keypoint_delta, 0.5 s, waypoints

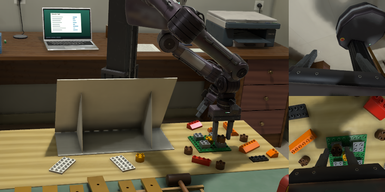R 333 685 1486, 0 100 -1, -97 0 -25, 44. L 335 829 2084, -50 87 -1, -17 -10 -98, 110. Base. Camera 1472, 2 34 94, 100 -6 0

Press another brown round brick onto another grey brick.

R545459531503500511498500490 L500500500500500499500500499 B500500500
